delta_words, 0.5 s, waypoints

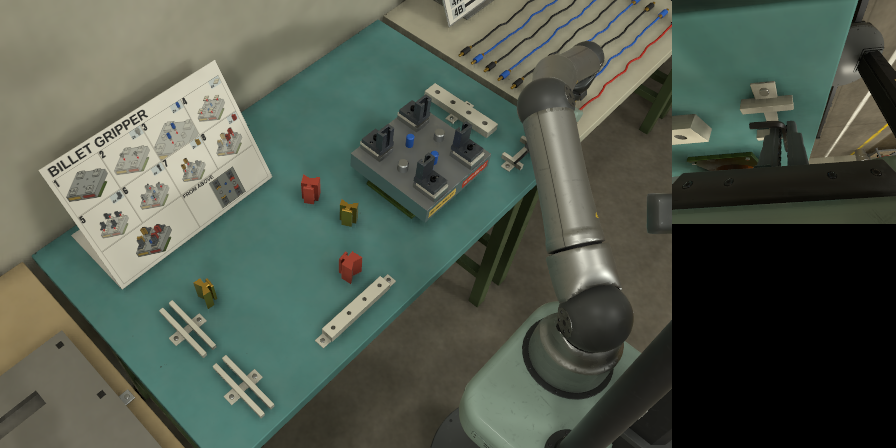R 464 1218 1059, -39 82 -41, 71 -1 -70, 6. Base. Camera 1251, 0 82 57, 100 0 0

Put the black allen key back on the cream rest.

R down 6 tipaway 0 close 6 B500500500
